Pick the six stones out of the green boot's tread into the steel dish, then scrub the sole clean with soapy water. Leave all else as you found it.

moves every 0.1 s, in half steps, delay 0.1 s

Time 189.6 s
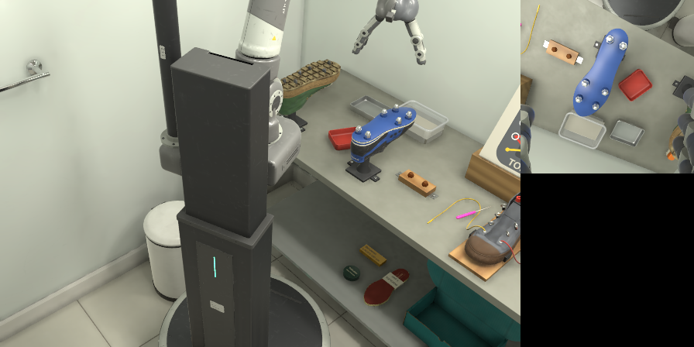C540 R596691619500600500411500545152t500408676i530590678m500590678r470590678e515595567

B513501522
B510501519
B507501515
R501500498 B505501511
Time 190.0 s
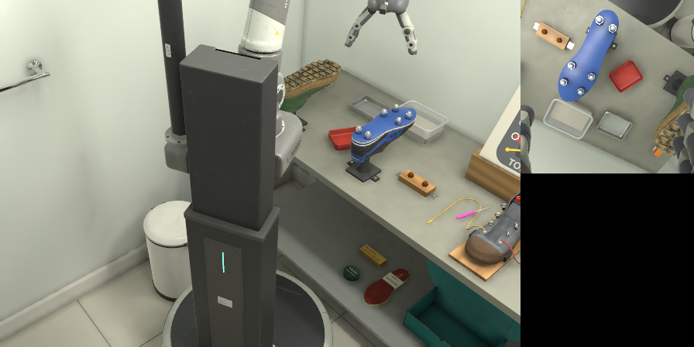C540 R592691631500600500408500539152t500408676i530590678m500590678r470590678e516595574

B503501507
hold
hold
hold
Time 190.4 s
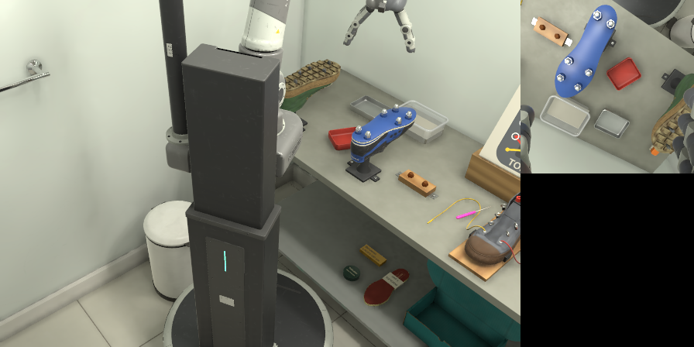C540 R592691633500600500407500538152t500408676i530590678m500590678r470590678e516595576

hold
hold
hold
hold
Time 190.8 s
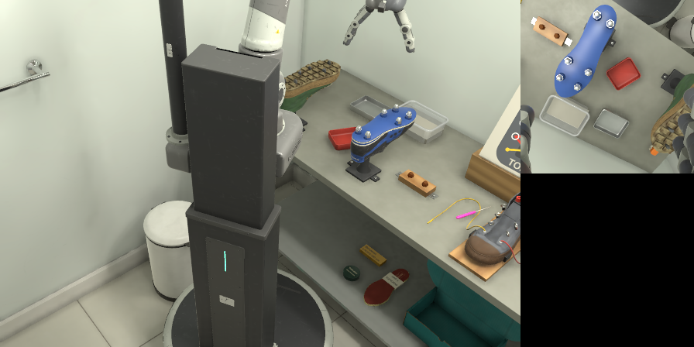C540 R592691633500600500407500537152t500408676i530590678m500590678r470590678e516595576

Rr500501500 B500500500
Ri500507497r500507497
Ri500517491r500517491
Ri500523487r500523487
Ri500522486r500522487
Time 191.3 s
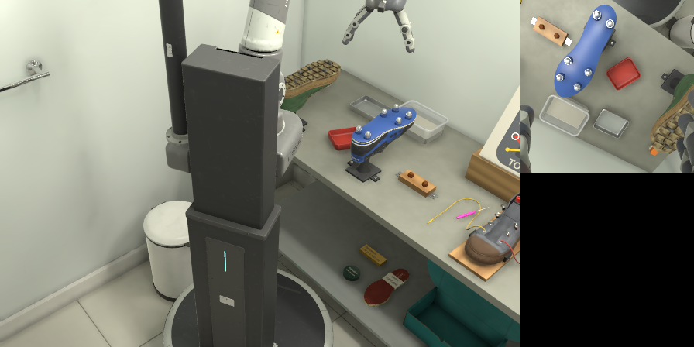C540 R591691633500600500407500537152t500408676i530597675m500590678r470597675e516595576

Ri500516489r500519487
Ri500511492r500512491
Ri500507494
Ri500505496
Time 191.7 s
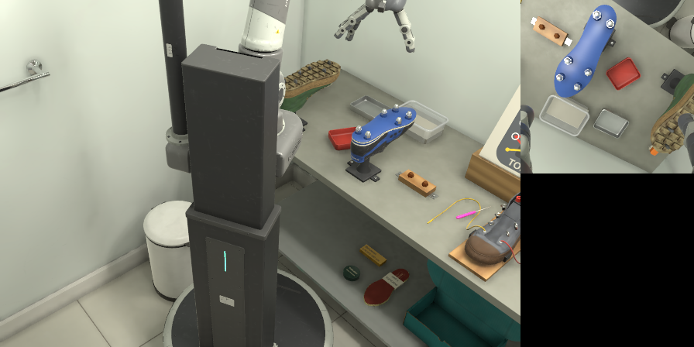C540 R592691633500600500407500537152t500407676i530620661m500590678r470622659e516595576

R501500498500504500500t500505500m500495500
R504496493500516500500t500512500i500501499m500488500
R507492488500530500500t500511500m500489500
R509492487500538500500t500510499m500490499
